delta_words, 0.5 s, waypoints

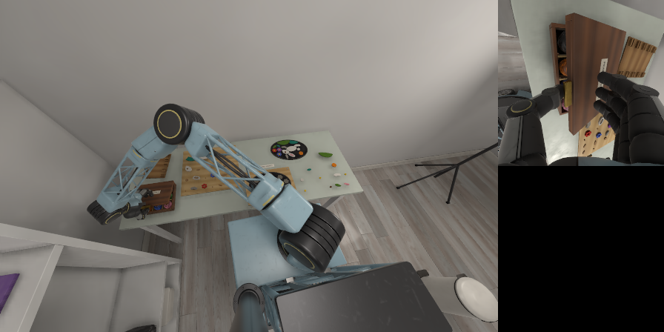R -567 874 323, -7 90 44, -14 -44 88, 54, tips 0 -39 176, 30 37 178, 0 37 178, -30 37 178. Base. Head -12 57. Camera 987, 0 84 54, 100 0 0

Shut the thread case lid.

R right 3 down 40 near 10 tipaway 6 tipleft 1 close 1t500500500i500499500m500500500r500500500 B500500500
